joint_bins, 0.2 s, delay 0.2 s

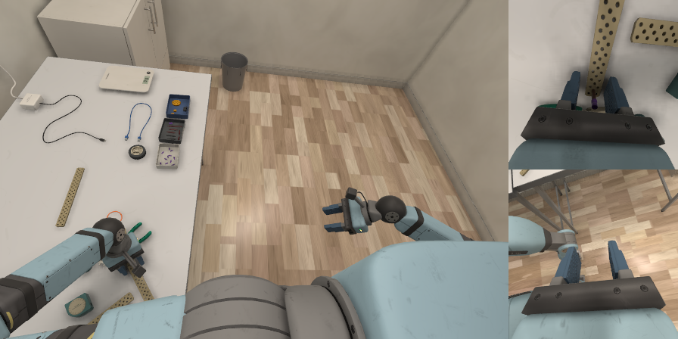R joints 17 35 -57 118 -123 50 -32, 375 -30 169, 7 77 -63, 100 -9 0, 46. L joints -23 69 -20 99 70 -62 49, 272 560 18, -20 -14 -97, -59 81 0, 41. Torso joints 424. Camera 61 308 871, 56 -13 -82, -2 -99 14

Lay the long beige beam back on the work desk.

128 128 128 128 128 128 128 126 114 145 137 142 138 134 136 111 128
